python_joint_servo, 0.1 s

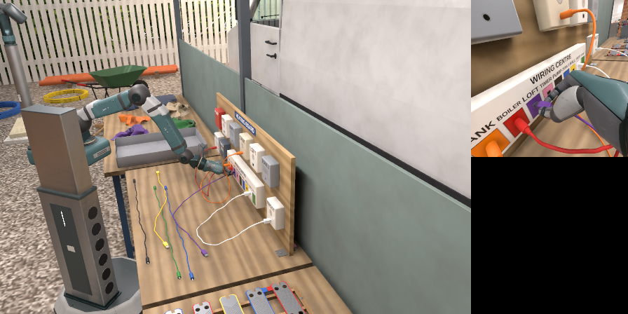R joints 73 62 92 -39 64, 307 -668 125, 69 -41 -59, -48 -88 5, 4, tips 16 32 124, 16 58 125, 7 45 62. Torso joints 707. Base. Camera -1245 -1406 964, 83 38 -40, 40 -92 -4
arm.servo_j([1.268, 1.089, 1.612, -0.673, 1.112])
arm.gripper.move(0.004)
arm.move_thumb(0.016, 0.032, 0.124)
arm.move_index(0.016, 0.058, 0.125)
arm.move_middle(0.007, 0.045, 0.062)
torso.move(0.707)
base.move(0.000, 0.000, 0.000)

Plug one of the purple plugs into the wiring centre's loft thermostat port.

arm.servo_j([1.262, 1.089, 1.612, -0.673, 1.111])
arm.gripper.move(0.000)
arm.move_thumb(0.018, 0.040, 0.122)
arm.move_index(0.017, 0.050, 0.122)
